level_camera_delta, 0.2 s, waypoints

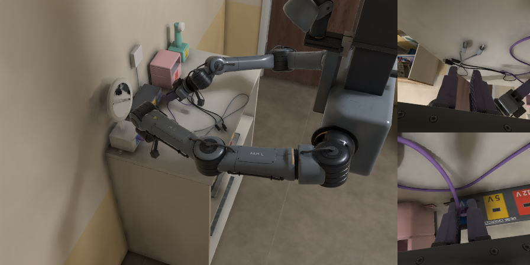R -143 1301 1446, -68 69 25, -34 0 -94, 16. L -75 1249 1181, 52 66 54, -72 0 69, 22. Base. Camera 1345, -1 73 69, 100 1 0

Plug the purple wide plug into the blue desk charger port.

R500500500500500500484 L500500500 B500500500
